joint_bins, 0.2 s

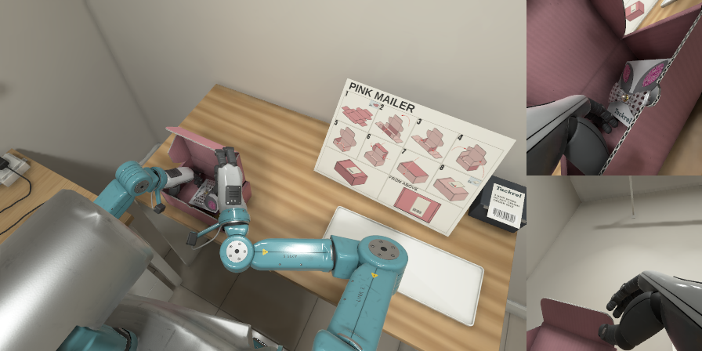R joints 72 24 -91 130 -38 -84 108, 484 38 266, 76 52 -39, 53 -15 84, 22, tips 15 29 124, 21 67 125, 5 65 125. L joints 31 31 -25 109 36 -74 0, 520 195 17, 5 5 -100, -85 53 -1, 63, tips 14 -7 124, 21 -85 125, 4 -85 126. Torso joints 264. Base. Camera 89 -201 873, 52 18 -83, 24 -97 -6

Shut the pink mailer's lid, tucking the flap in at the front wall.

128 129 128 129 128 128 128 58 128 128 128 128 128 128 128 128 128 128 128 128 128 128 128 128 162 128 128 128 128 128 128 128 128 128 128 128 128 128
